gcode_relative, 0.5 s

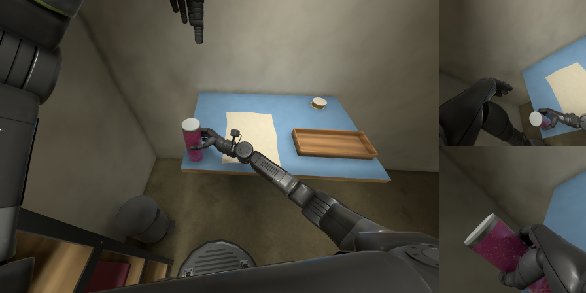R 519 51 110, -4 99 -14, 100 4 0, 63, tips 16 10 124, 21 87 126, 4 88 125, -13 89 122, -28 87 109. L 468 -12 514, 0 0 -100, -100 0 0, 96, tips 15 12 123, 21 -106 124, 4 -106 125, -13 -107 122, -28 -104 102. Base. Head -7 50. Camera 73 -10 614, 62 -8 -78, -12 -99 0

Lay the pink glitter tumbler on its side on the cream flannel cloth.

T1 G91 G1 X0.6 Y-2.5 Z25.9 A0.0 B0.0 C0.0 S47.9
